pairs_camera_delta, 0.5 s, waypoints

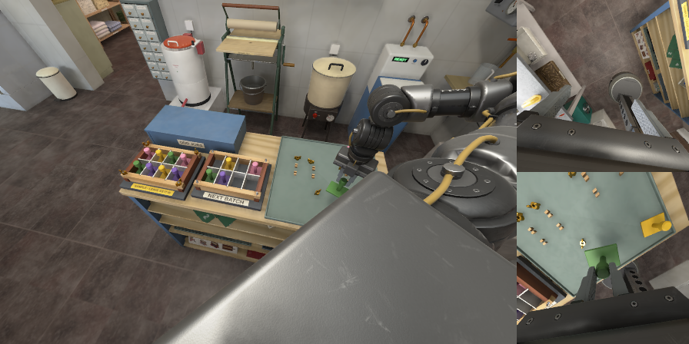R 296 29 671, 0 61 79, 81 47 -36, 24. L -603 200 158, 0 61 80, 81 -47 36, 110. Base. Head -36 53. Camera 1606, 0 -60 -80

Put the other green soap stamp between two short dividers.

R: position x=-145 y=-103 z=+78 rotation rx=+0.2 ry=+18.9 rz=+25.0 grip=-5 | L: position x=+0 y=+1 z=-1 rotation rx=+0.1 ry=+0.0 rz=+0.0 | base forward=+0 left=+0 turn_left=+0.0
